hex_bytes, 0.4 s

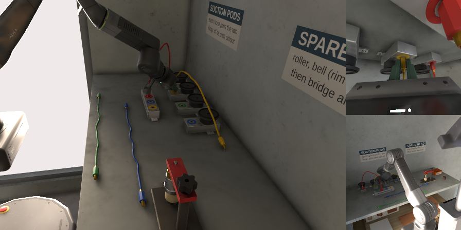R 28 431 987, 45 69 56, -78 1 62, 14. Base. Camera 483, 3 50 87, 100 -6 0

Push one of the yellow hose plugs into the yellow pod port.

8108028098027F97FEFFD800800800
